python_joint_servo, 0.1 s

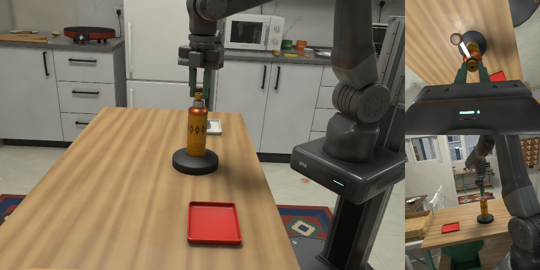R joints 19 28 82 1 70 -52, 502 -209 216, 0 0 -100, -54 84 0, 25. Torso joints 443. Camera 991 469 452, -55 -74 -39, -81 58 6
arm.servo_j([0.332, 0.484, 1.425, 0.012, 1.224, -0.909])
arm.gripper.move(0.025)
torso.move(0.443)

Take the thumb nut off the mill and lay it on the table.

arm.servo_j([0.333, 0.482, 1.423, 0.011, 1.230, -1.248])
arm.gripper.move(0.000)
